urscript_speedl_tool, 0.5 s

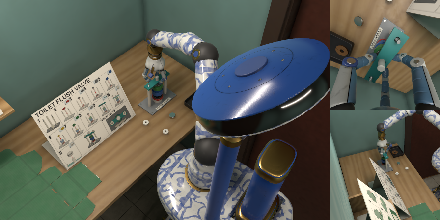R -40 1320 1248, 0 100 0, -74 0 67, 39, tips 0 -30 147, 22 14 146, -22 14 146. Base. Camera 1472, 0 78 63, 100 0 0

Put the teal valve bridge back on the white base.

speedl(in_tool([0.000, 0.001, 0.007, 0.00, 0.00, 0.00]), a=5)
rq_move(187)
set_thumb([0.000, -0.015, 0.006])
set_index([0.005, 0.011, 0.005])
set_middle([-0.005, 0.010, 0.005])
set_base([0.000, 0.000, 0.000])
